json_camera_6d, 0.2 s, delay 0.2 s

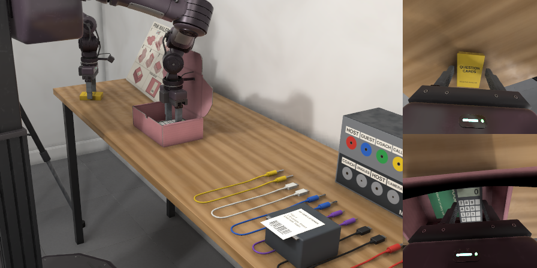R -94 -41 1716, -1 93 37, 52 32 -79, 57. L -456 -171 2107, -1 93 37, 2 37 -93, 75. Base. Camera 1446, 1 -93 -37
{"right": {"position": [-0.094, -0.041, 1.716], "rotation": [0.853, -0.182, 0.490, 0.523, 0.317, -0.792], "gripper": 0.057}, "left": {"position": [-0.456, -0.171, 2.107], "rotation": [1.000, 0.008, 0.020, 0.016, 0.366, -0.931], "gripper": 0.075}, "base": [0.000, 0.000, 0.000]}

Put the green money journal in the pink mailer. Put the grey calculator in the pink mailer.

{"right": {"position": [-0.096, -0.023, 1.723], "rotation": [0.852, -0.186, 0.489, 0.523, 0.320, -0.790], "gripper": 0.050}, "left": {"position": [-0.457, -0.162, 2.110], "rotation": [1.000, 0.003, 0.018, 0.015, 0.371, -0.929], "gripper": 0.075}, "base": [0.000, 0.000, 0.000]}
